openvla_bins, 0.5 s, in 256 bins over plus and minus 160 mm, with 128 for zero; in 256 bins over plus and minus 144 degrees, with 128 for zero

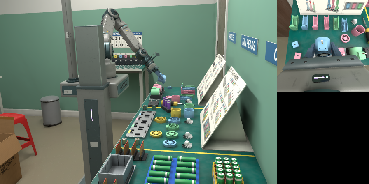R 170 -103 1898, 66 75 -2, -19 14 -97, 53. Base. Camera 1285, -4 -97 -24

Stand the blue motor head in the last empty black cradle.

113 143 140 131 131 118 99 128 128 128
